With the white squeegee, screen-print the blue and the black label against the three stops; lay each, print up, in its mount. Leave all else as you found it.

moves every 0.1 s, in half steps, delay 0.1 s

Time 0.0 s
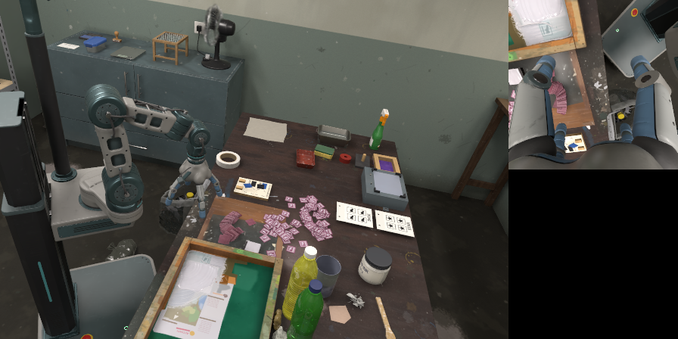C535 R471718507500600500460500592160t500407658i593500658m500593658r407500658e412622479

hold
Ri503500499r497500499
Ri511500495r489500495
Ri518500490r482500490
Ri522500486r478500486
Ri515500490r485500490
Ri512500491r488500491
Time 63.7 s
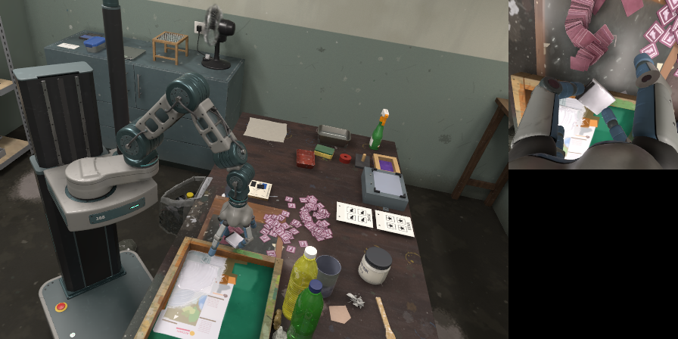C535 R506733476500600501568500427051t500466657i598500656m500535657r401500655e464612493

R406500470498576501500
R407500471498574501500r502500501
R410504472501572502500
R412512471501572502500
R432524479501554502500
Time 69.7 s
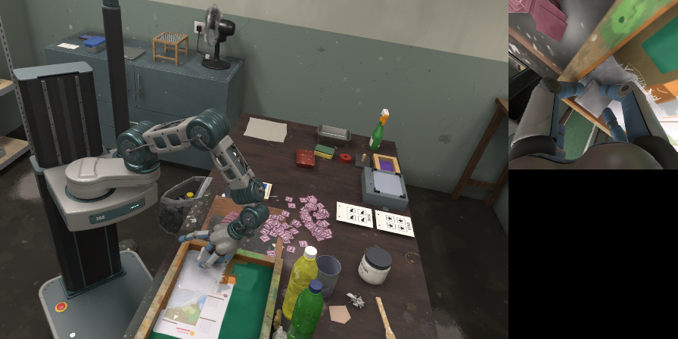C535 R486743463447584511480500402050t500466657i527500660m500535657r403500656e482631478

R462508509
R466506507
R475492505501500497500e481486511
R486478505500500493500e473474516
R497468502498500489500e471464515
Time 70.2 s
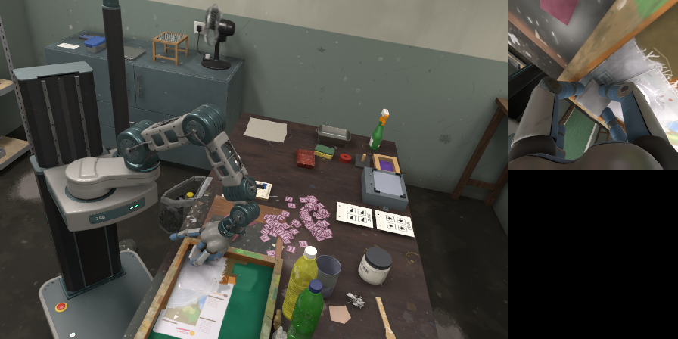C535 R479742464448585511480500402051t500466657i525500660m500535657r403500656e478628479

R502470499499500491500i488500495
R502482499499500496500
R500494500i487500495
hold
hold
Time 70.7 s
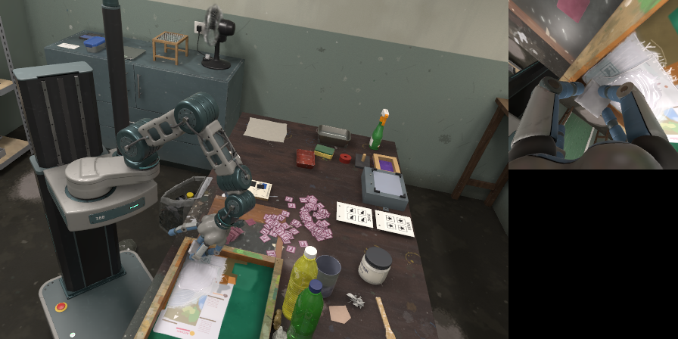C535 R479736464453588510480500402051t500466657i525500660m500535657r403500656e473622482

hold
R511480505502488492500t500501500i521500505m500499500r473500482
R527462511502474482500t500503499i590500486m500495499r477500485
R545464520504458471500i590500484r487500491
R559480525506444462500i563500481r501500501
R565490528508438458500i521500489r506500504
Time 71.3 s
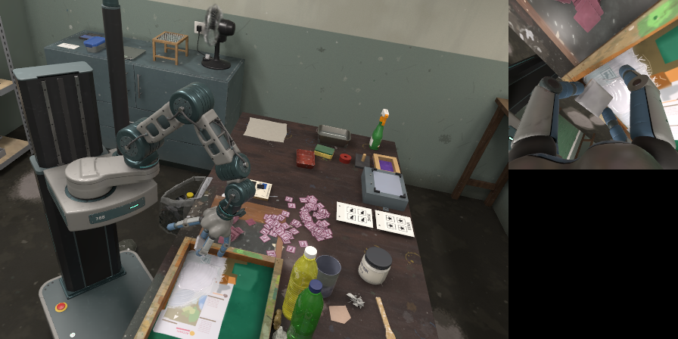C535 R484731466463593504498503400052t500465657i591500659m500537658r383500644e469616487

R565496528509436457500i504500498r506500504
R570498527507434461500i499500501r503500502
R574500527507430468500r503500502
R578500532505426482500
R582500531503424493500
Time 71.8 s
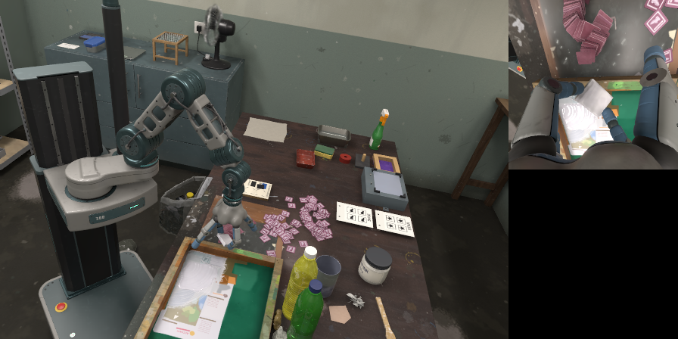C535 R504730474497600499557501418052t500465657i610500649m500537658r389500648e463610493

R583510533502424499500
R580524528500428500500
R558546521500446500500
R533562513499468498500
R513558505e530538498
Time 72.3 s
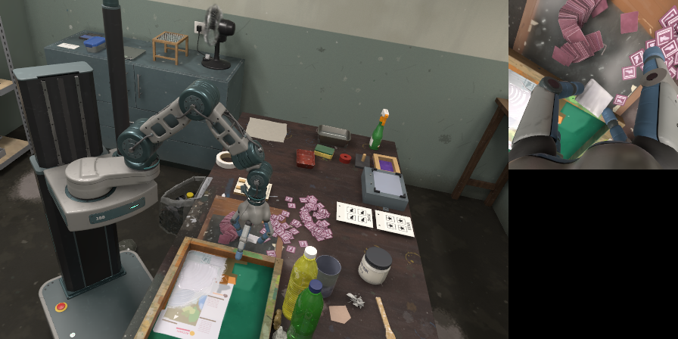C535 R524735481499600500595501468052t500465657i610500649m500537658r390500649e475618493

R504542499501498497500e517532500
R500532500502500499500e512522496
R497526499e511516495
R499518498
hold
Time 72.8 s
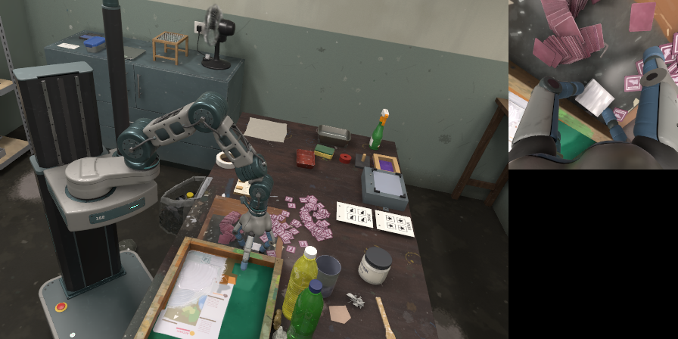C535 R526747482500600500596500474052t500465657i610500649m500537658r390500649e481626493

R498500501
hold
hold
Rt500501500m500497499
Rt500499500m500499500
Rt500498500m500502500
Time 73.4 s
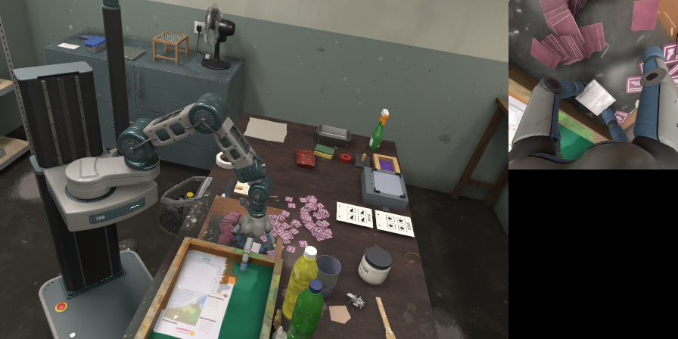C535 R526748482500600500596500474052t500465657i610500649m500537658r390500649e481626492

Rt500496500m500504500
Rt500496500m500505500
Rt500496500i503500498m500503500r497500498
Ri508500494r492500494
Ri510500493r490500492
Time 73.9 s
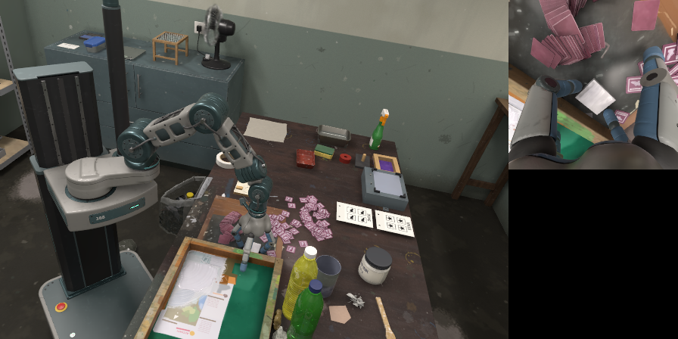C535 R526748482500600500596500474062t500460657i610500649m500541658r390500649e481626492

Ri510500493r490500492
Ri507500494
R500490500i504500496r496500497
R500470500r497500498
R493448497
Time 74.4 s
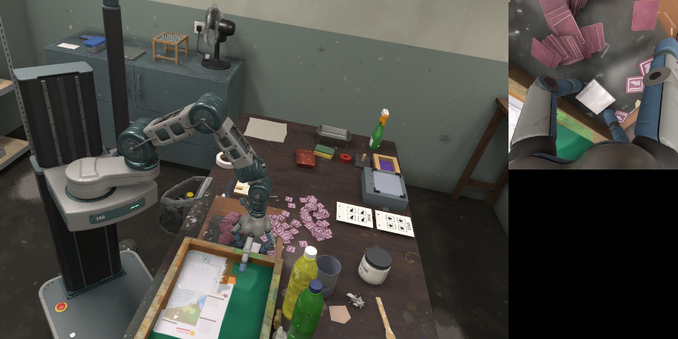C535 R526747482500600500596500474063t500459657i622500640m500541658r378500640e481626493

R482432495497498499500i501500499r499500499
R459436490496498501500
R430458480494498502500
R407480471493498505500
R399494470492498503500
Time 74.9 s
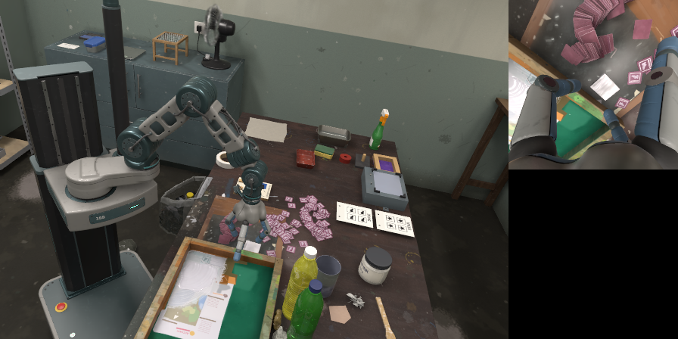C535 R517733480501600497597499475063t500459657i624500639m500541658r376500638e470614494

R398500471492496503500
R398500471492496503500
R399500470492498503500
R399500470492498503500e453482506
R399500470491498504500e453488513
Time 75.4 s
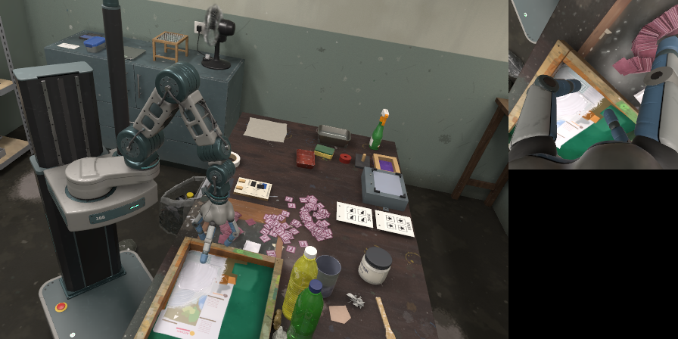C535 R490732472499600491597499478063t500459657i624500639m500541658r376500638e457605494

R400502474491498504500e454492515
R415506476493498505500e464498508
R440514483495498503500e481504501
R469514490e494508499
R488508496
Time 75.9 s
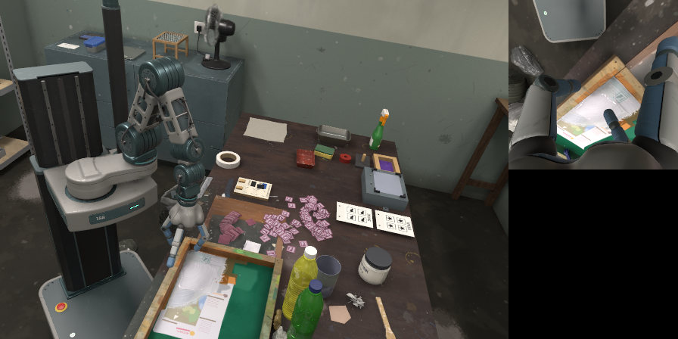C535 R467734465498599484598499480063t500459657i624500639m500541658r376500638e447604495

hold
hold
hold
R501524502t500505500m500494500
R503548501e529534482
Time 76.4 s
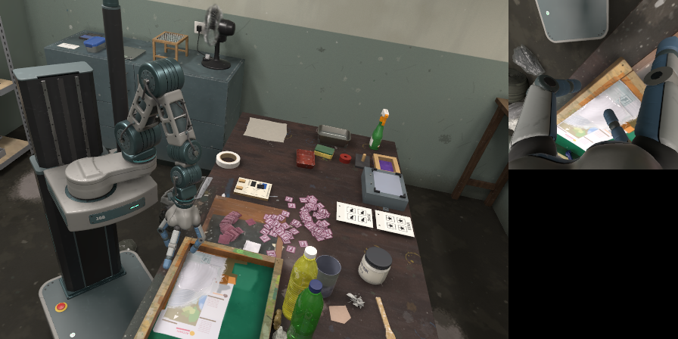C535 R466735464497599484598500480063t500459657i624500639m500541658r376500638e447604495

R502554499t500505500m500494500e524544486
R498544501t500505500m500494500e518536488
R498526501t500505500m500494500e512522492
Rt500505500m500494500
R500500500t500505500m500494500
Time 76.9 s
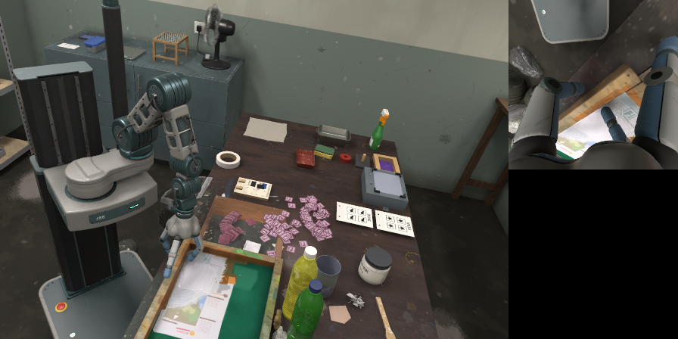C535 R466746464497599484598500480047t500467657i624500639m500533658r376500638e453613491

Rt500505500m500494500
Rt500505500m500494500
Rt500505500m500494500
Rt500505500m500494500
Rt500505500m500494500
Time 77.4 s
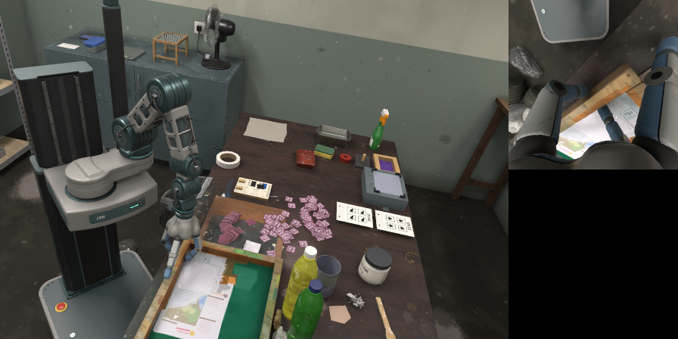C535 R466746464497599484598500480030t500475657i624500639m500524658r376500638e453613491

Rt500505500m500494500
Rt500504498m500493497
Rt500512494i498500502m500480489r503500502
Rt500520488i494500505m500468479r506500505
Rt500522487i493500506m500466476r507500506
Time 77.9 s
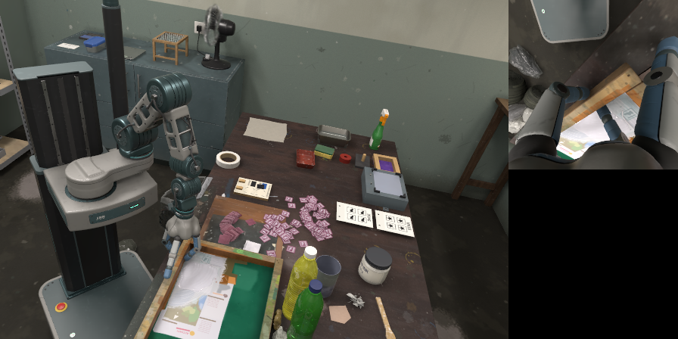C535 R466746464497599484598500480021t500479657i623500639m500519658r378500640e453613491

Rt500523487i493500506m500466477r507500505
Rt500522488i493500505r507500505
R500494500i493500505r507500505
R500474500494500502500i493500505r507500505
R501448497489500502500i493500505m500466477r507500505e465472551
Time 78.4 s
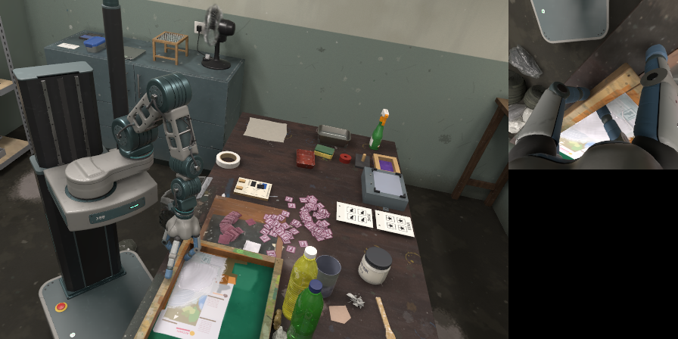C535 R466746464497599484598500480020t500479657i612500648m500519657r388500648e453613491

R498422494483500504500i493500505r507500504e447464571
R496406488481500504500i496500502r507500504e437462575
R496400483479500505500i500500499r507500504
R495400479476500504500i503500498r507500503
R496400476477500506500i502500499
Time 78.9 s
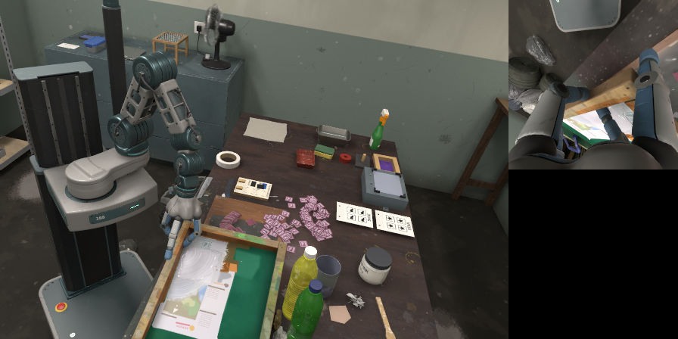C535 R465724461494595468598499480020t500479657i606500652m500519657r398500654e440604507

R500494500500500500500i496500502r503500501
Ri498500501
hold
Ri498500501
R500496500
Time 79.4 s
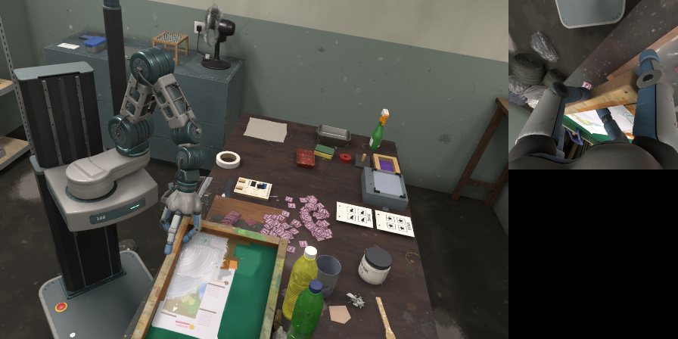C535 R465721461494594466598499480020t500480657i605500652m500519658r402500655e437602510

hold
R499486498497500499500i497500501
R500468493492500503500
R498452487489500505500i497500501m500465476
R497446485488502504500i496500502
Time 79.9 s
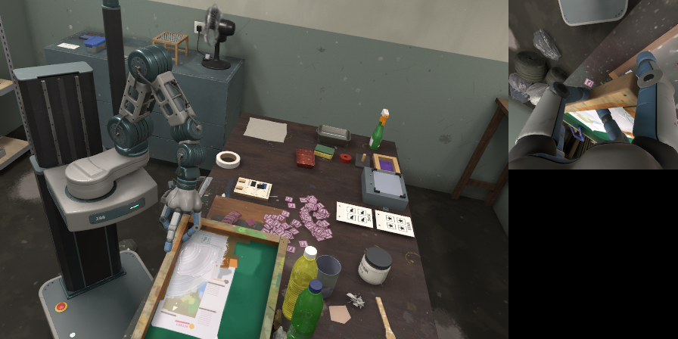C535 R465717459492592463598500480020t500479657i601500654m500519657r402500655e436602511

R498444482487502502500
R496446481487500502500
R495446479488500504500
R496446476486500505500
R496450476488500504500
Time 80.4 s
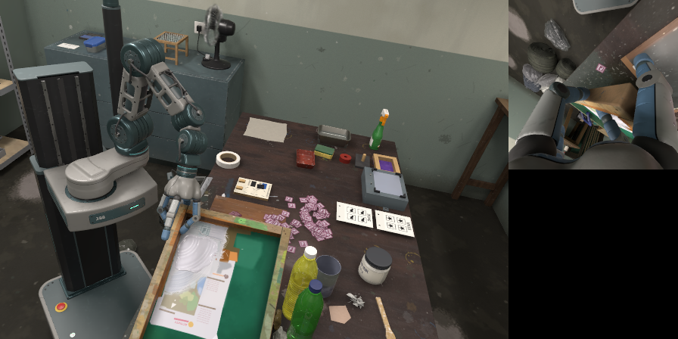C535 R464704454490588453598500480020t500480657i598500656m500519658r402500655e430599516

R495458479488500501500
R497472485491500501500
R500486493
hold
hold
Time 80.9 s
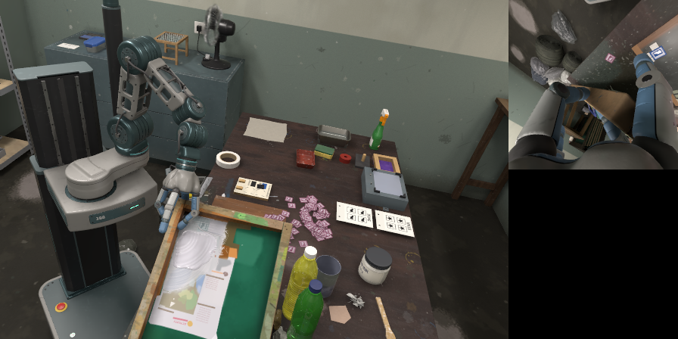C535 R463696450489584447598500480020t500479657i598500656m500519657r402500655e427598518

Rt500520490i501500499
Ri494500502
R500498500i487500505
Rt500521489i486500505
Ri489500504
Ri492500502
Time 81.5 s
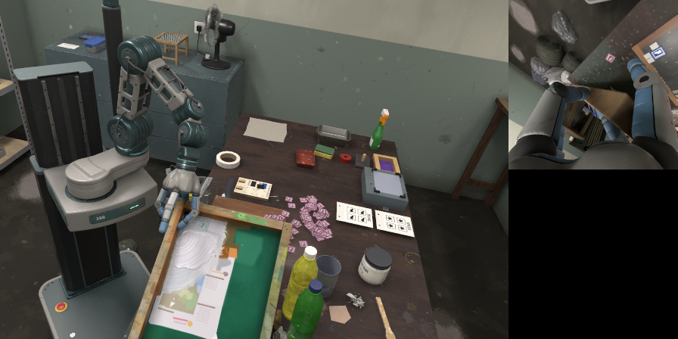C535 R463696450489584447598500480020t500479657i586500660m500519657r402500655e427598518

Ri494500501
hold
hold
Rt500491498i500500499m500506499
Rt500492497i495500500
Rt500492497
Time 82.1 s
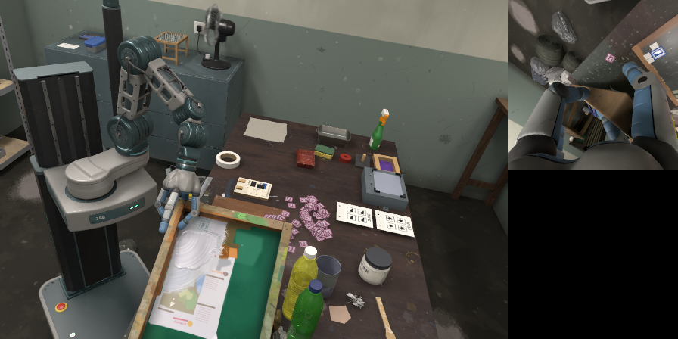C535 R463697450489584447598500480022t500478656i579500661m500519657r402500655e427598518

Rt500488500m500506499
R498504494t500489502m500507500
Rt500493503m500509501
Rt500498502m500510502
Rm500509501
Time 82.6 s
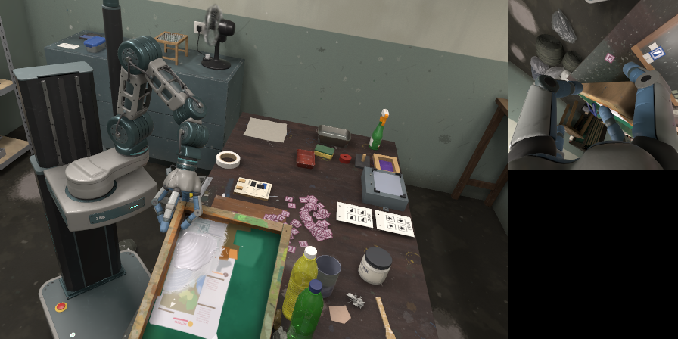C535 R463697451489584446598500481048t500462656i579500660m500529656r402500655e427599518

hold
Rm500503500
hold
hold
R494478480504502499500
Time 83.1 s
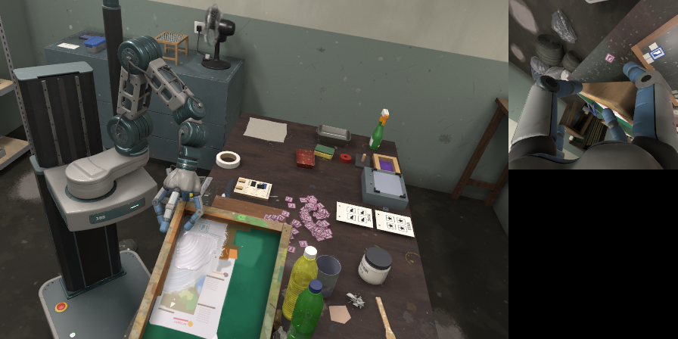C535 R463697451489584446598500481057t500462657i580500660m500538657r402500655e427599518

R489454466506502498500
R485428450509502496500
R481412438511502495500
R480406429507496495500
R479406424500492493500
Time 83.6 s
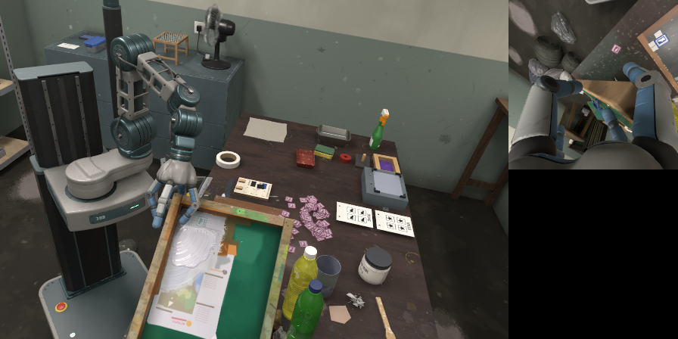C535 R461681441491587452598499480057t500462657i579500660m500538657r402500655e422597518

R480410422496492491500
R477414417496492491500
R476420412496492488500
R475424408498492487500
R473430404496494488500
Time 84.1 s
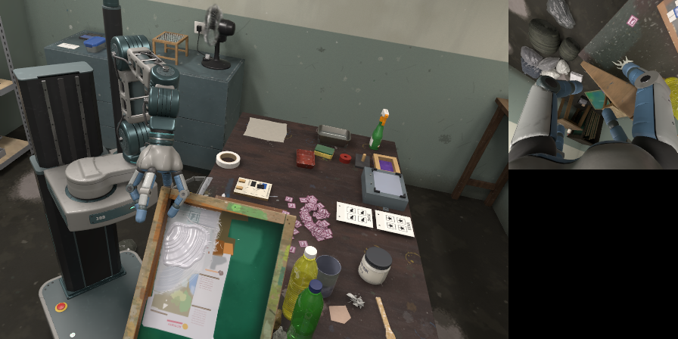C535 R456658420503586449599489487057t500462657i578500660m500538657r402500655e421597517

R472434400496498488500
R472442396498500489500
R470448392498500489500
R471456391498502489500
R470462389500502490500
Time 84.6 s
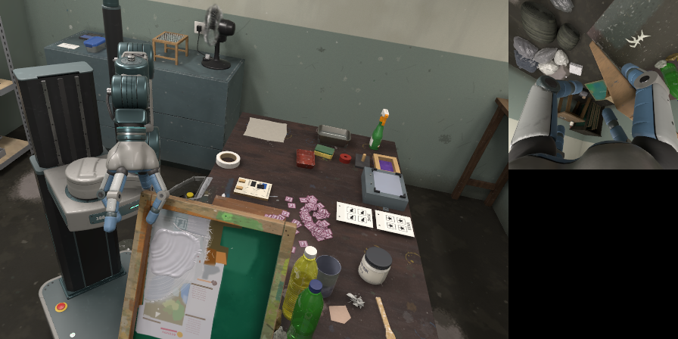C535 R450642394511585448597480487057t500462657i577500661m500538657r402500655e429597501

R472468388500504490500
R469474385502504492500
R471480384503504491500
R471486384504504492500
R471494384504506492500
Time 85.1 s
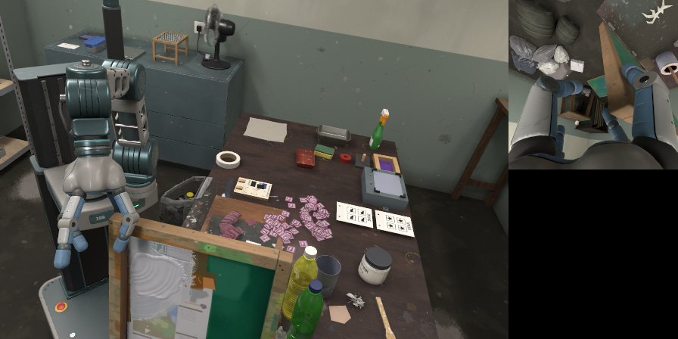C535 R443634365515585449595473482057t500462657i577500661m500538657r402500655e429599469

R472500388504506492500
R474504406505504494500
R479508427504502495500i499500500
R485508447502502496500m500501500
R492502460
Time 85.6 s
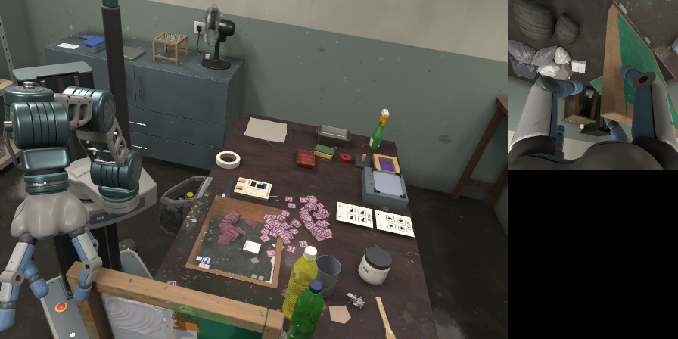C535 R436635341516587453592470476057t500462657i574500661m500538657r402500655e419604437

R496484473
R499466491
R502458520
R507460546t500499501
R516468566
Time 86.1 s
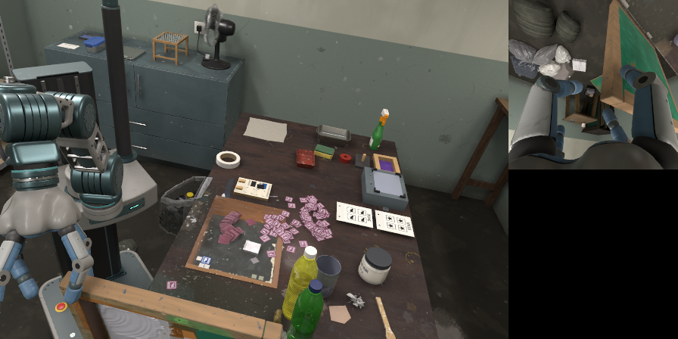C535 R436628339516586452592470476058t500462657i574500661m500539658r402500655e411604428

R517480571502500499500
R514490559
R508496540
R504500519
hold
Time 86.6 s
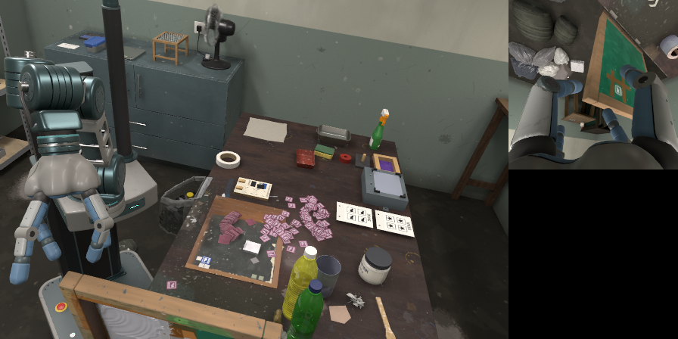C535 R439624353517586453592469476059t500461658i574500661m500539658r402500655e412599441

R500502500
hold
hold
hold
R506514520501492502500t500507500i534500489m500494500r473500483
R516530545502484506500t500513500i550500477m500488500
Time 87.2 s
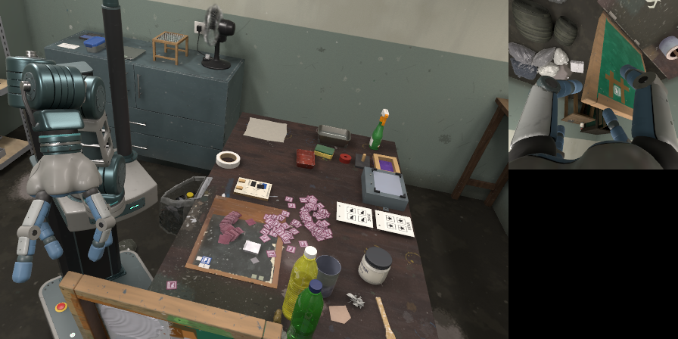C535 R439624354517587453592469476058t500461658i575500661m500539658r402500655e412599442

R531548573501476509500t500503499m500496499
R538560590502472511500t500510496i519500487m500484494r496500497
R536568599505470511500t500504499i508500493m500496499r498500498
R536570602506468513500t500512496i499500500m500484494r501500501
R539570602505466514500t500516493i495500504m500477489r504500503
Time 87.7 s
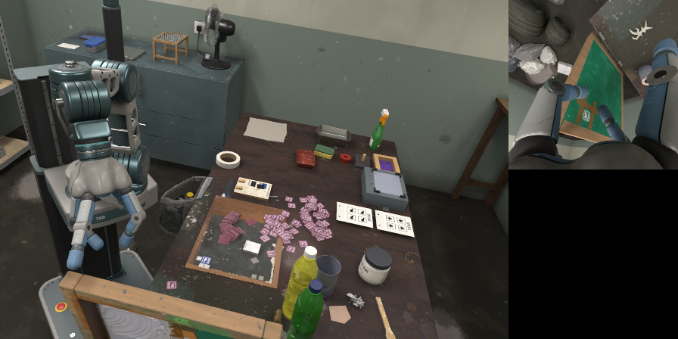C535 R448639375521589460597476499031t500475656i621500640m500525655r378500640e424597465

R539570602505466514500t500499501i502500498m500501501r498500498
R539570602505468514500t500502500i499500501m500496499r501500500
R539572599506468513500t500489506i504500497m500516508r496500497
R540570601506466513500i503500498
R539570599506466513500i504500497
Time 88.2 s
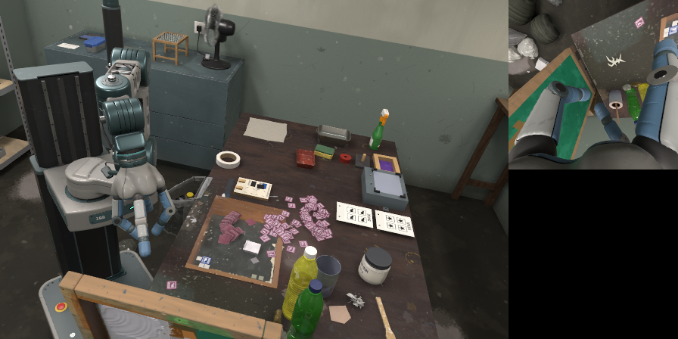C535 R458659402522593471595487529023t500478656i621500640m500519654r377500639e429597489

R539570599506468513500
R540570601505468511500
R540570601504466512500
R539572599504466512500e491498533
R540576597506466513500e498496518
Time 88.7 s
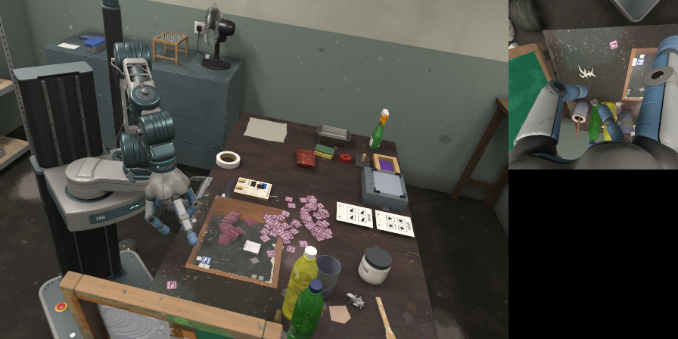C535 R469677429519596481583495556034t500473658i624500638m500526657r376500638e426598504

R540580594506466513500
R541586584505464511500
R540594577505464511500
R539602568506464513500
R538608559506464513500
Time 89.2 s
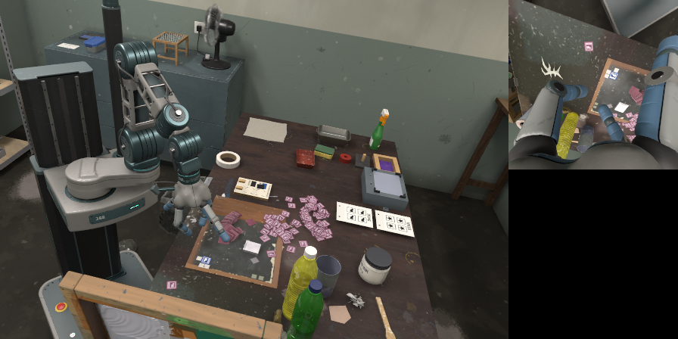C535 R479701452513599491561500580034t500473658i624500638m500526657r376500638e428597503

R536614548505464511500
R534616539505464511500
R534616535504464509500
R532610529504466509500
R525586522505474507500
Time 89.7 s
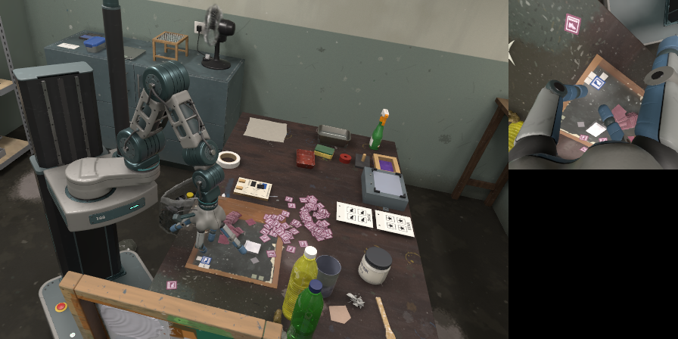C535 R488731464503600498531501595034t500473658i624500638m500526657r376500638e452603488

R517556515502484503500e548540489
R509526506500492500500
R502508503
hold
hold
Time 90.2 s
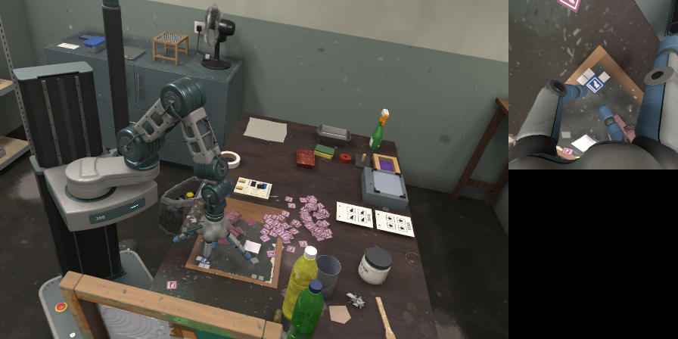C535 R491742467500600500520500598034t500473658i624500638m500526657r376500638e464612484

hold
R486510497
R475524495
R478528496
R492524498
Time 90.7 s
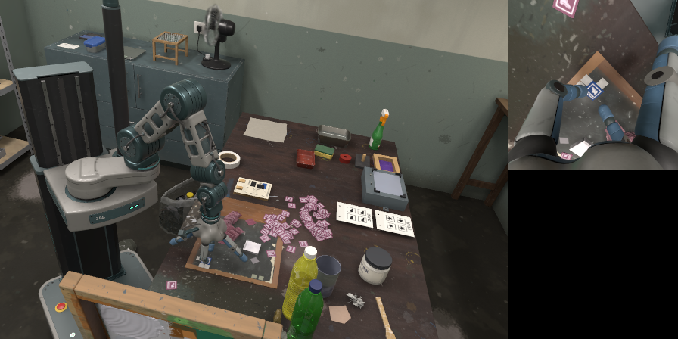C535 R488745467500600500520500598034t500473658i624500638m500526657r376500638e464613482

R497514499
hold
hold
Rt500505500m500496500
hold
R499502503503500501500t500505500m500496500
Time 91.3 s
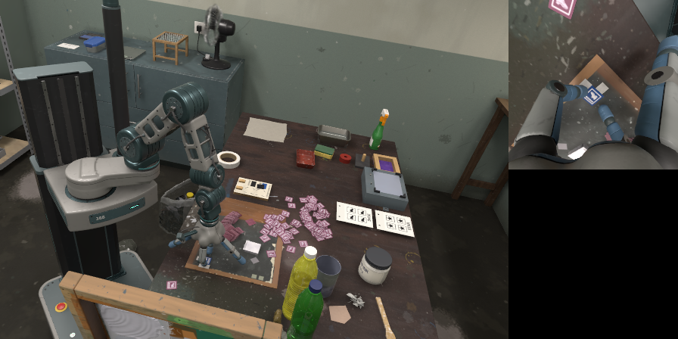C535 R487747466500600499520501598032t500475657i624500638m500526657r376500638e466615481

Rt500505500m500496500
R501502502t500505500m500496500
Rt500505500m500496500
Rt500505500m500496500
Rt500505500m500496500
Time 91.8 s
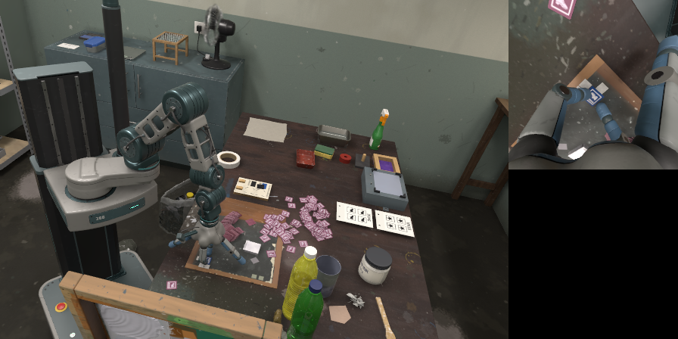C535 R487748467500600500520500598018t500482658i624500638m500520657r376500638e466615480

Rt500505500m500496500
Rt500505500m500496500
Rt500503498i499500501m500497498
Ri497500503m500495497r503500503
Ri495500504r505500504
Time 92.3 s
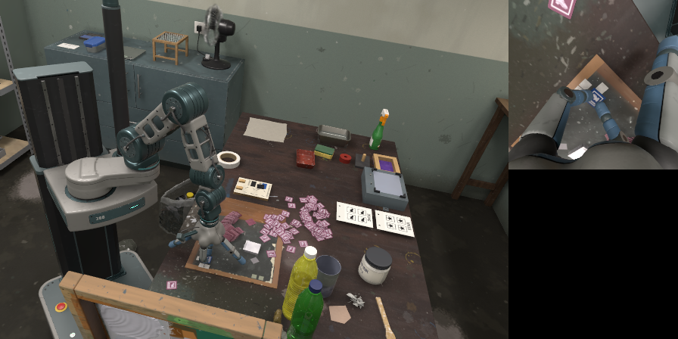C535 R487747467500600500520500598012t500486658i624500638m500518658r376500638e466615480

Ri495500504r505500505
Ri495500504r505500504
Ri493500505r505500504
hold
Ri495500504r504500503
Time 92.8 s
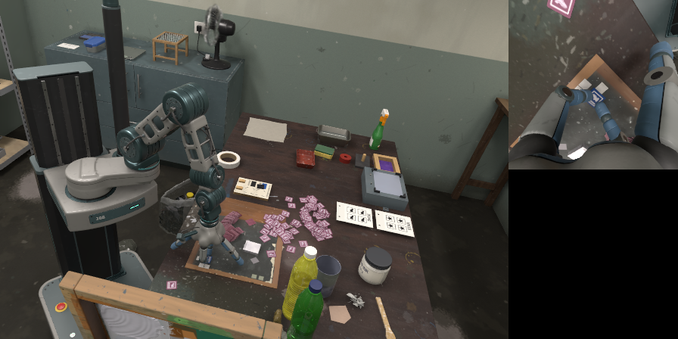C535 R487748467500600500520500598013t500486658i616500645m500517657r383500645e466615480

hold
hold
R500486500
R501462502r502500501
R508444519
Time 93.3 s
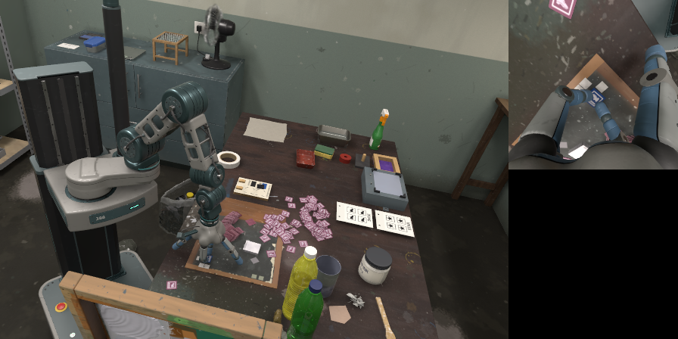C535 R487746467500600500520500598013t500486658i612500648m500517657r387500647e465614481

R523440547
R537454574
R545476590
R551494599
R552500600
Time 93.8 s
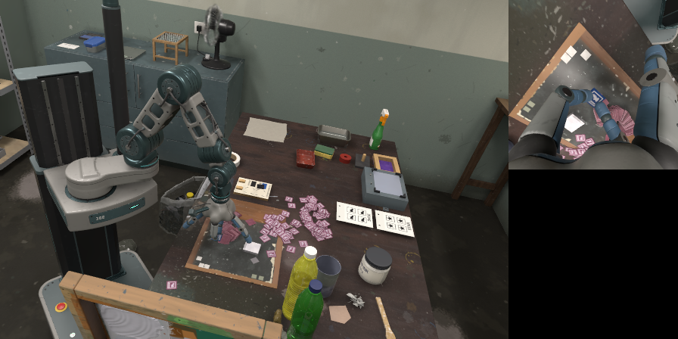C535 R496734483500600500520500598013t500486658i612500648m500517657r388500648e460608495

R550500601
R550500601
R550500601
R550500601e514524563
R552500600
